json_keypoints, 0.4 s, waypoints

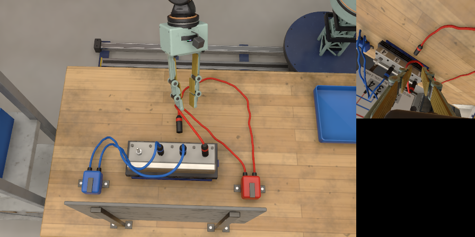R 681 -804 131, 66 5 -75, -36 90 -26, 38. Camera 1143 -808 1184, -36 -2 -93, -3 100 -1
{"arm": {"points": [600.9, -809.5, 220.9, 691.0, -829.8, 139.0, 670.1, -777.5, 123.7]}}

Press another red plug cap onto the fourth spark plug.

{"arm": {"points": [583.1, -828.8, 188.6, 668.9, -856.0, 103.7, 666.5, -796.0, 103.3]}}
